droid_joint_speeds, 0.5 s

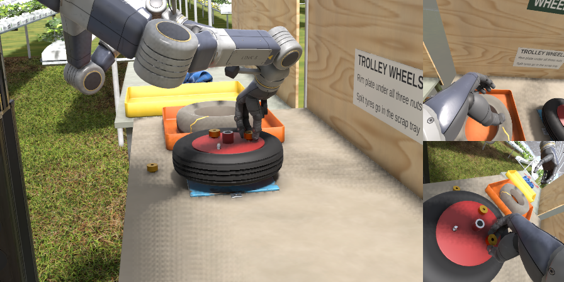R joints 27 62 -81 61 97 -76 -82, 499 -68 108, 1 -1 -100, -32 95 -1, 18, tips 12 30 123, 25 64 125, 5 62 124, -10 40 61, -21 40 55. L joints 82 22 -45 107 61 -82 10, 460 311 241, 23 -64 -73, -96 -27 -6, 65, tips 15 -7 124, 21 -87 125, 4 -87 126, -13 -87 122, -28 -89 109. Torso joints 716. Base. Camera 290 -1254 457, 9 95 -29, 99 -11 -3

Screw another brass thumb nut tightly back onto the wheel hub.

[0.52, -0.35, -0.22, 0.90, -1.42, 0.64, 2.43, 0.97, 0.002, -0.001, 0.002, 0.000, -0.002, 0.000, 0.000, 0.000, 0.000, 0.001, 0.002, -0.007, -0.001, 0.001, -0.004, 0.00, 0.00, 0.00, 0.00, 0.00, 0.00, 0.00, 0.33, 0.000, 0.000, 0.000, 0.000, 0.000, 0.000, 0.000, 0.000, 0.000, 0.000, 0.000, 0.000, 0.000, 0.000, 0.000, 0.000, 0.000, 0.000, 0.000]
